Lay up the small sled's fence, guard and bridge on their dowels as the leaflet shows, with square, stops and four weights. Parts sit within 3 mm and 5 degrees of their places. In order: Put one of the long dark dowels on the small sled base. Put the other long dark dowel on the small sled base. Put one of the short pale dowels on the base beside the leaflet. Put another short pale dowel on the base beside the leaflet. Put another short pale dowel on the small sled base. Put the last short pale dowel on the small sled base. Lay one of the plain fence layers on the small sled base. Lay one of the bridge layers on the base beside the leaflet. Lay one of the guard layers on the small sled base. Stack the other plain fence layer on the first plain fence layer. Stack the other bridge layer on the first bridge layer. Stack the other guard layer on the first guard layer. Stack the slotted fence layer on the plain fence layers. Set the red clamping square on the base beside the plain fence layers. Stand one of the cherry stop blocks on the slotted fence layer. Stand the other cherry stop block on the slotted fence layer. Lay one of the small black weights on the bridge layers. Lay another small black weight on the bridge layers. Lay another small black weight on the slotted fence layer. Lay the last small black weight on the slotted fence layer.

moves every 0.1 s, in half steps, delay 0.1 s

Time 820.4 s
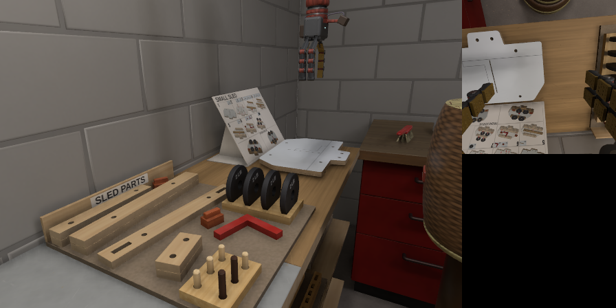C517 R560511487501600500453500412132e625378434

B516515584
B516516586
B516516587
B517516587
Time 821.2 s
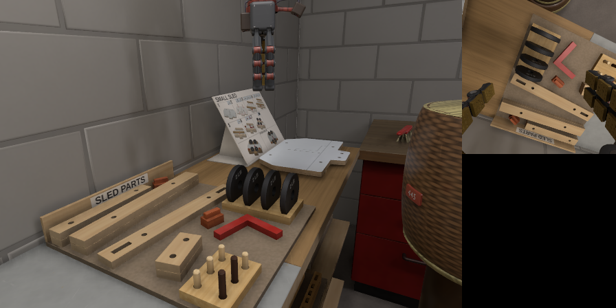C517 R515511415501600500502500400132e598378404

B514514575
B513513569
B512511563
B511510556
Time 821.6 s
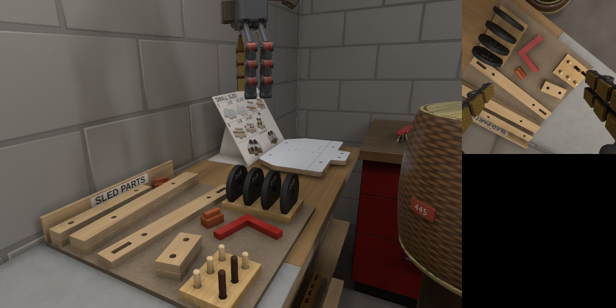C517 R508511384501600501522501402132e592378388

B510509549
B508507541
B506506533
B505504524
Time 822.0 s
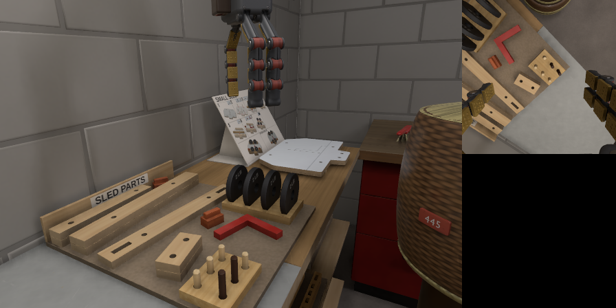C517 R507511367501600501532501405132e590378378

B503502515
hold
hold
R502500504500502500460 B500500500
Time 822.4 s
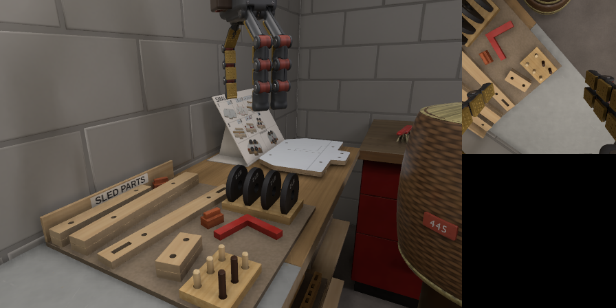C517 R507511363501600501534500406132e590378376

R498518498500510500460
R496540494500520500460
R491568490500534500500
R487584489500544502460
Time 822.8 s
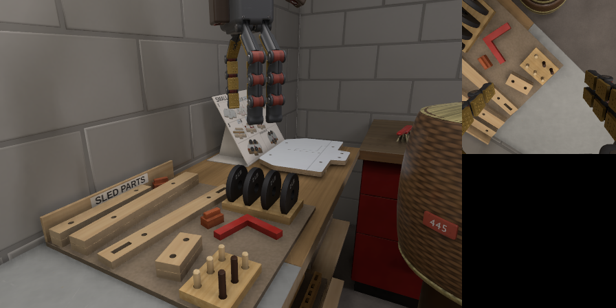C517 R506519361501600501521501402125e584382375

R489596491500548502460
R489596491498548502460
R491598490498550502460
R487596491498550502460
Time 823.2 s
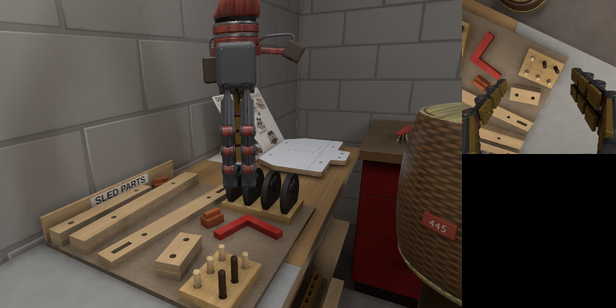C517 R503539359501600501486501401090e571392372

R489594491500548502460
R489586489500546502460
R493568490500536502460
R496546494498524502467
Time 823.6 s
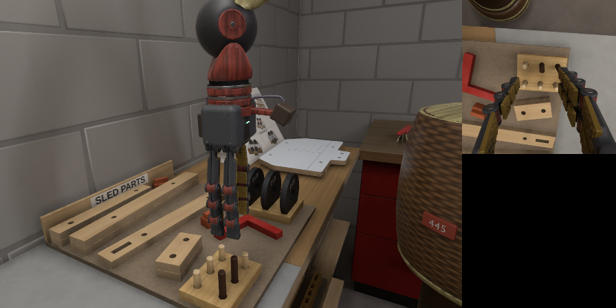C517 R501558357502600501456502410053e560403369

R498520498498512502500
hold
R504496502500500502500
hold
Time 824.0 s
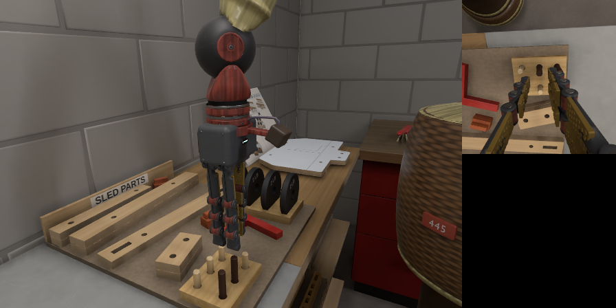C517 R500561356501600500451501413029e559405368

R502498502
hold
hold
R502496502
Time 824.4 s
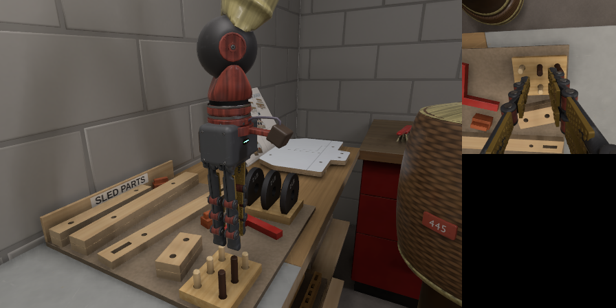C517 R500561356500600500451501413029e559405368

hold
R502494502
R502496502
R502496502
hold
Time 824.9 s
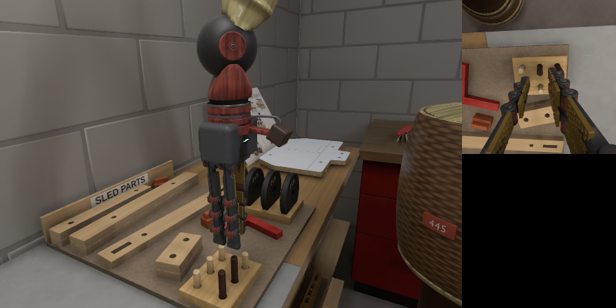C517 R501560357500600500451501413029e559405369

R502508500
R502528500
R504544498500502500500
R502548498
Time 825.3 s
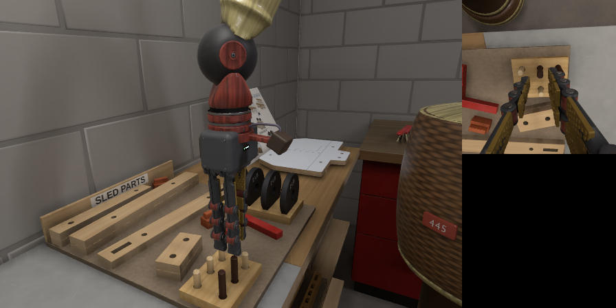C517 R501566356501600500451501413029e556408368

R500542500
R502534502
R504524502
hold
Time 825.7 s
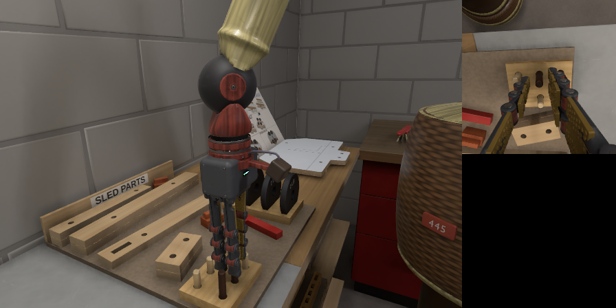C517 R501574356501600500450501413029e552414367

hold
hold
hold
R500498502500500500471
hold
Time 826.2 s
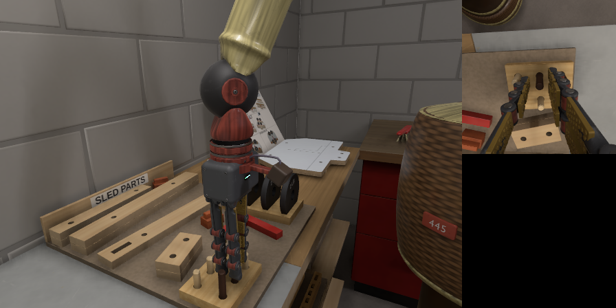C517 R501574356500600500450501413029e552414367

hold
hold
hold
hold
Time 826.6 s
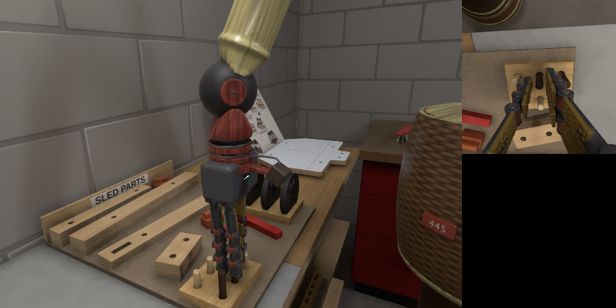C517 R501574356501600500450501413010e552414367

hold
hold
hold
hold
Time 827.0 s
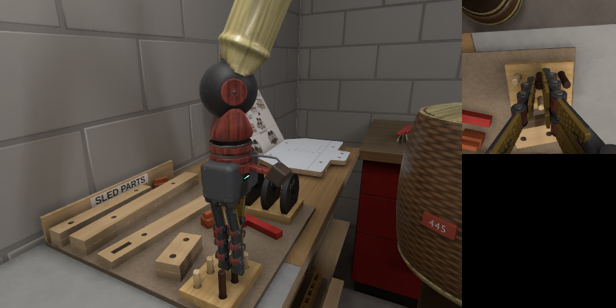C517 R501574356501600500450501413009e552414367

hold
hold
hold
R502472500
R504444502
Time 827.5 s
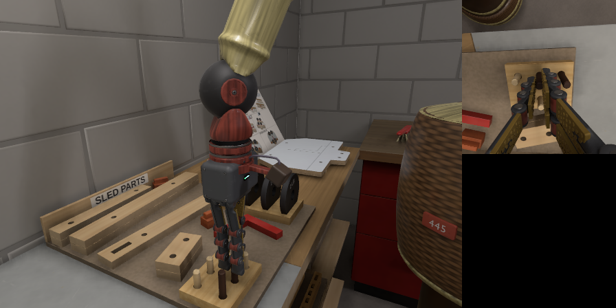C517 R500571356500600500450500413009e553413367

R509414510
R521406523
R537414544
R556438565
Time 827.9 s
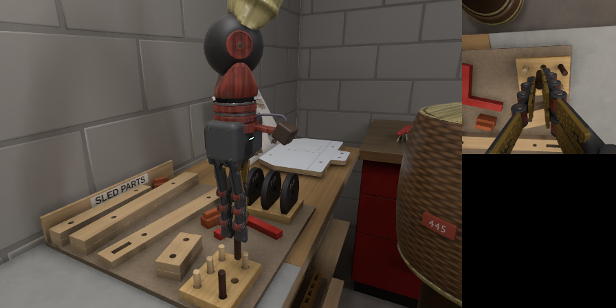C517 R504556360500600500450500413009e563400371

R569468580
R571490586
R573504588
R573506588
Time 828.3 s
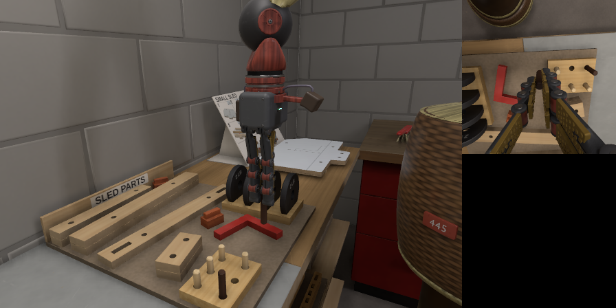C517 R518553377500600499450500413009e572393380

R571504590
R571504592
R570504594
R568504594
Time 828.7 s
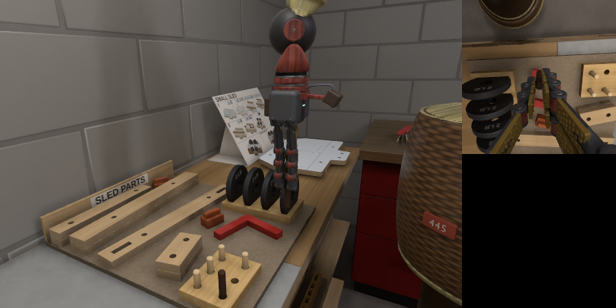C517 R532554395500600499450499413009e578391390

R566506594
R564506596
R562506599
R560504599
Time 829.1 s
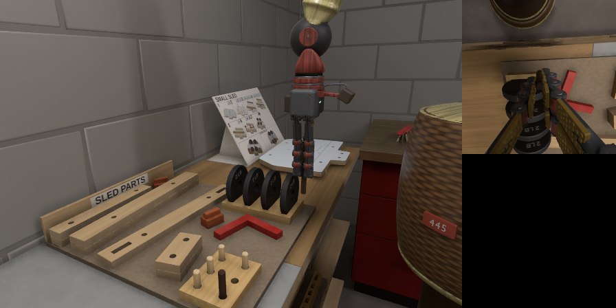C517 R545555415500600499450499413009e584390402

R560504599
R558504599
R556504601504498498500
R554504603
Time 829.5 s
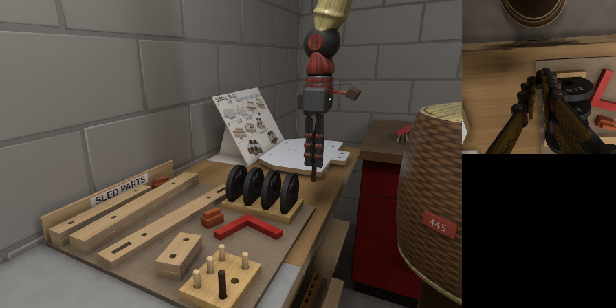C517 R556557435500600499451499413009e589391413

R552506603
R548506603
R546504604
R546504606
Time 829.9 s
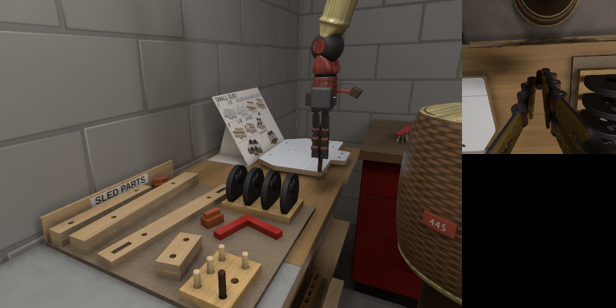C517 R566558459500600499451499413009e594393426

R544504608
R540504608
R538504608
R536506608
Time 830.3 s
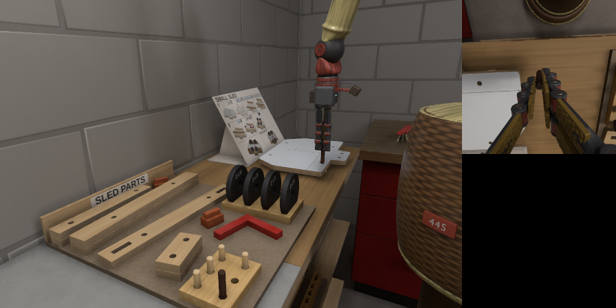C517 R574560481500600499451499413009e599398438

R536504608
R534506608
R532510608
R530518600
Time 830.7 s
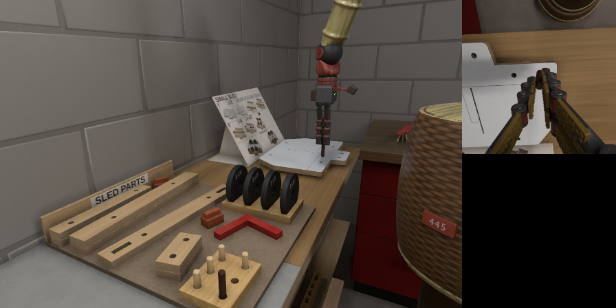C517 R580561500500600499451500413009e603404450

R522534569
R512544537
R507532510
R502510502
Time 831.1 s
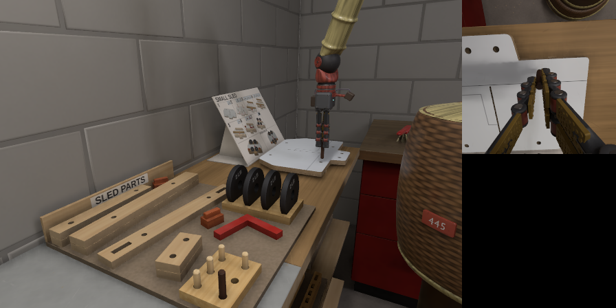C517 R583569511501600499451500413009e604412458

hold
hold
hold
hold
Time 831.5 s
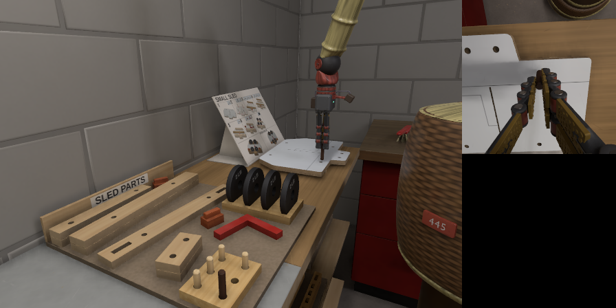C517 R583569511501600500451501413009e603412458

R498504500
R494508498498500502500
R496510498
R500508498
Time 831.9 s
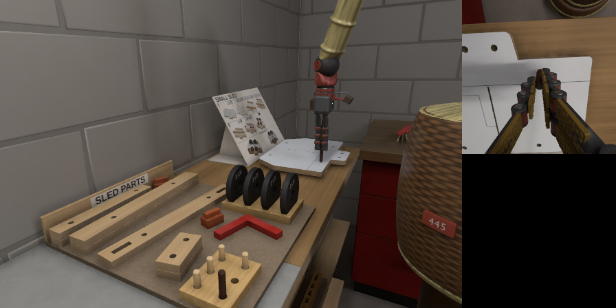C517 R581571511500600499451499413009e603413459

R502508498
R502508498
hold
hold
